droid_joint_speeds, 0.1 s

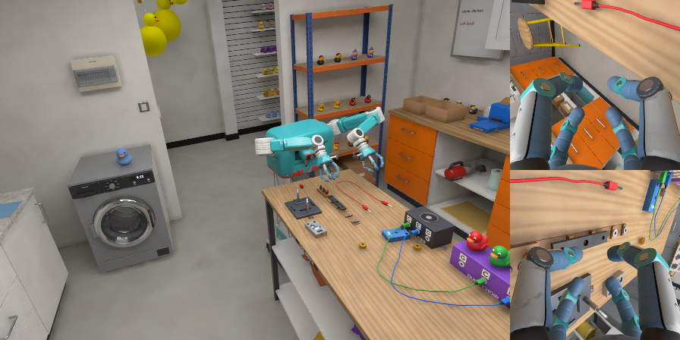R joints 109 55 -83 112 -115 79 -46, 557 -139 126, 71 -3 -70, 45 -74 50, 39, tips 0 -26 123, 26 0 123, 0 26 123, -27 0 123. L joints 114 45 -90 95 -111 76 -47, 608 120 127, 69 12 -71, -38 -78 -50, 40, tips 0 27 123, 26 0 123, 0 -26 123, -27 0 123. Torso joints 323. Base. Camera 1795 -1090 927, -83 35 -43, 42 90 -9

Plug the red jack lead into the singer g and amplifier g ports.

[0.05, -0.46, -0.02, -0.66, 0.02, 0.00, -0.13, 0.69, 0.000, 0.000, 0.000, 0.000, 0.000, 0.000, 0.000, 0.000, 0.000, 0.000, 0.000, 0.000, -0.11, -0.43, 0.05, -1.10, 0.12, -0.31, -0.74, 0.69, 0.000, 0.000, 0.000, 0.000, 0.000, 0.000, 0.000, 0.000, 0.000, 0.000, 0.000, 0.000, 0.000, 0.000, 0.000, 0.00]
